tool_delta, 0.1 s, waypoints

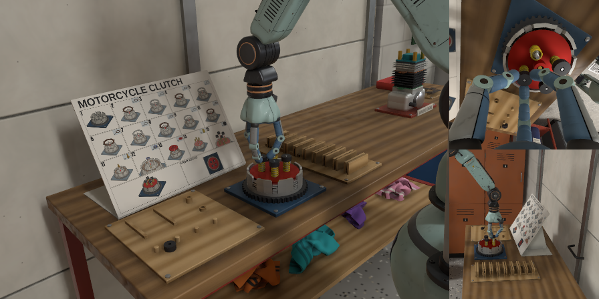R 68 391 943, 0 100 1, 58 0 -82, 21, tips 0 -17 147, 16 10 148, -16 9 147. Base. Camera 1334, -2 37 93, 100 6 0

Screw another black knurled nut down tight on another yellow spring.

R500500500500500501482t500518490i476486484m523486485 B500500500
